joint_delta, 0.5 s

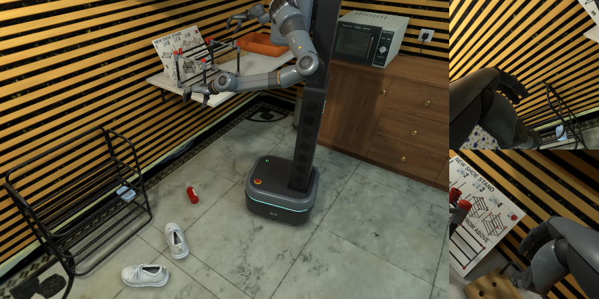R joints -22 83 -9 103 -9 -2 88, 544 -459 1046, 42 7 -91, 90 7 42, 30, tips 17 24 123, 26 70 125, 6 70 125, -15 70 121. L joints -47 47 3 123 6 -12 38, 398 418 955, 40 -1 -92, -92 1 -40, 60, tips 17 -9 124, 27 -85 125, 6 -85 125, -16 -85 121. Torso joints 786. Base. Camera -223 1557 1642, 31 -74 -60, -93 -37 -2

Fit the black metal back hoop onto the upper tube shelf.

R877482133306665393485501t501500500i500500500m500500500r499501500 L500500500500500500500501t500500500i500500500m500500500r500500500 B500500500
